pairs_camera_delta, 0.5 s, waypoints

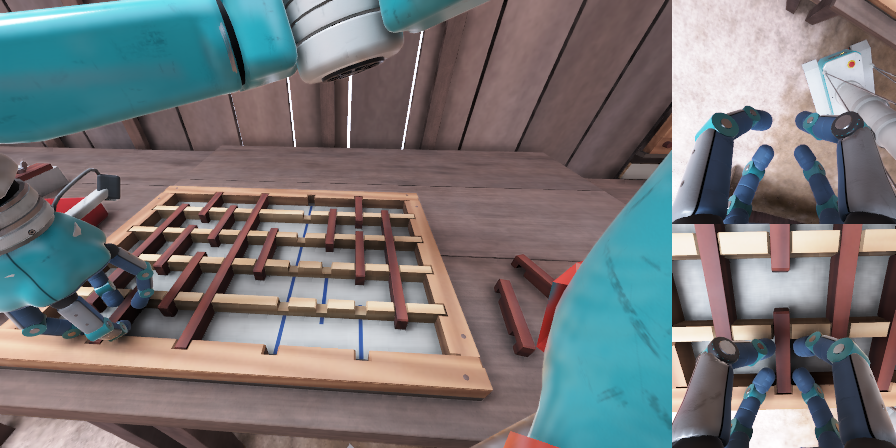R -244 97 274, 2 72 70, 65 52 -56, 26, tips 0 -19 122, 20 0 123, 0 20 123, -21 0 123. L -435 80 -20, 1 79 61, 39 -56 73, 31, tips 0 22 123, 22 0 123, 0 -22 123, -22 0 123. Base. Head -43 38. Camera 278, 0 -79 -61

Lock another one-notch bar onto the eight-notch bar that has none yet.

R: position x=+0 y=-22 z=-17 rotation rx=-0.2 ry=-0.1 rz=+0.0 grip=+10 thumb thumb_x=+0 thumb_y=-8 thumb_z=+2 index index_x=+3 index_y=+0 index_z=+1 middle middle_x=+0 middle_y=+1 middle_z=+1 ring ring_x=-1 ring_y=+0 ring_z=+1 | L: position x=+0 y=+0 z=+0 grip=+1 thumb thumb_x=+0 thumb_y=+1 thumb_z=-1 index index_x=+0 index_y=+0 index_z=+0 middle middle_x=+0 middle_y=+0 middle_z=+0 ring ring_x=+0 ring_y=+0 ring_z=+0 | base forward=+0 left=+0 turn_left=+0.0 | head pan=+0.4 tilt=+0.0
